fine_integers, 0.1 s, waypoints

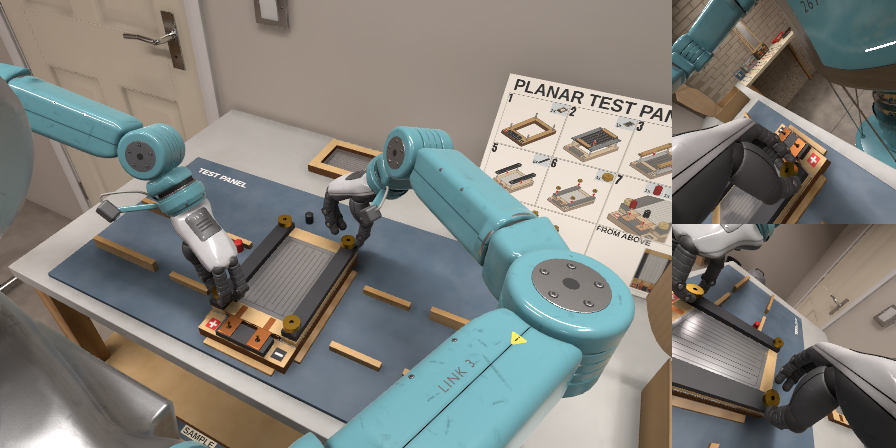R 575 -67 86, 0 0 -100, 32 95 -1, 32, tips 15 23 124, 24 70 125, 6 70 125. L 387 55 69, 1 1 -100, 19 98 1, 17, tips 16 -31 124, 24 -62 125, 6 -63 125. Base. Camera 64 -313 614, 66 35 -67, 47 -88 0
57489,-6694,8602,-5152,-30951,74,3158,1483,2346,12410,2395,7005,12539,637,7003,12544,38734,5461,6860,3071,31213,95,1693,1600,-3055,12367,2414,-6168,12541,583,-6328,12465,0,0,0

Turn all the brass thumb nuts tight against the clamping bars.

57484,-6584,7699,42,-31412,11,3148,1455,2308,12409,2392,7012,12537,633,6986,12536,38849,5451,6836,9470,29928,101,300,1541,-3945,12124,2301,-5598,12325,615,-5929,12332,47,-59,2
